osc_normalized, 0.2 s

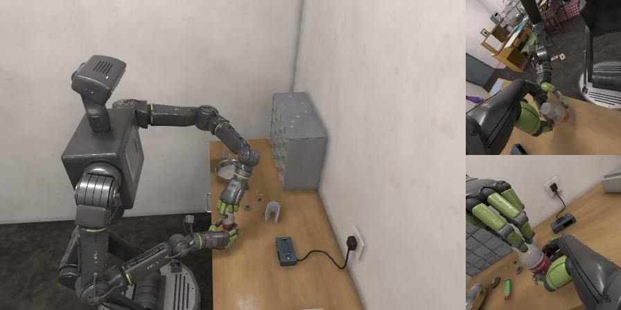R 416 -69 68, 42 85 -33, 89 -45 -1, 40, tips 16 19 124, 22 75 125, 4 75 125, -12 72 121, -28 72 109. L 424 -63 147, 1 0 -100, 66 75 0, 44, tips 16 -17 125, 24 -76 126, 6 -76 125, -10 -40 66, -21 -39 59. Camera 391 -919 1074, 5 79 -61, 100 -7 -1

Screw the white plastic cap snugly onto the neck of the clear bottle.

[0.000, 0.003, 0.000, 0.000, 0.000, 0.000, 0.47, 0.000, 0.000, 0.000, 0.000, 0.000, 0.000, 0.000, 0.000, 0.000, 0.000, 0.000, 0.000, 0.000, 0.000, 0.000, 0.003, 0.004, 0.004, -0.007, 0.006, 0.588, 0.09, 0.000, 0.000, 0.000, 0.000, 0.000, 0.000, 0.000, 0.000, 0.000, 0.000, 0.000, 0.000, 0.000, 0.000, 0.000]
